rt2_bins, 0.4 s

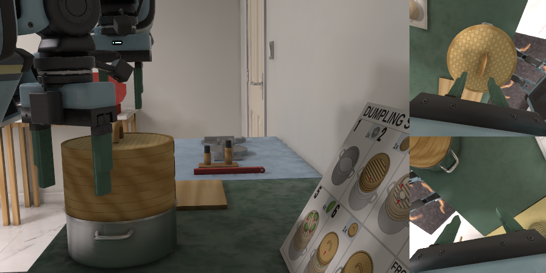R 496 -252 196, 0 1 -100, 96 -29 0, 81. L 458 31 269, 0 0 -100, -98 -22 0, 47. Base. Camera 760 -767 335, -18 97 -15, 98 18 -2

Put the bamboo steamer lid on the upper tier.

0 128 128 128 128 128 128 67 143 200 133 127 128 128 107 128 128 128
